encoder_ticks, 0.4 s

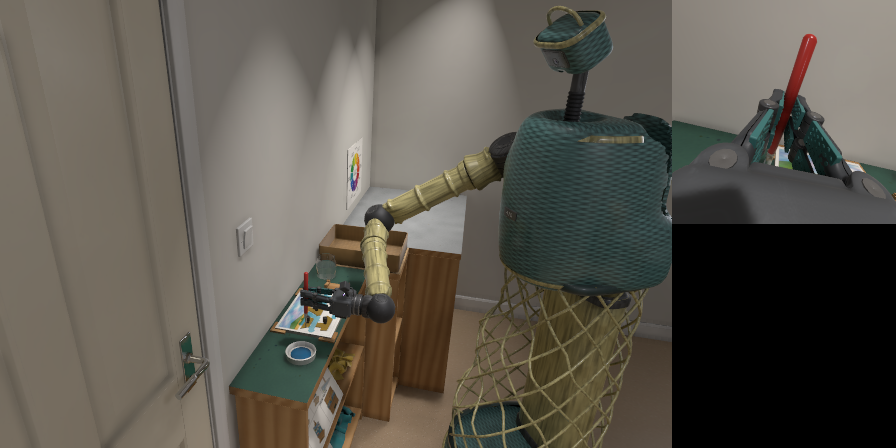R joints 54 27 91 101 -32 106 99, 805 -93 171, 86 -50 1, -50 -86 0, 12. Torso joints 795. Camera 1033 1161 944, -23 -89 -38, -97 24 1
2667,2357,3083,3192,1684,3252,3174,12,795

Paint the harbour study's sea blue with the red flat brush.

2662,2284,3080,3106,1682,3239,3185,0,795
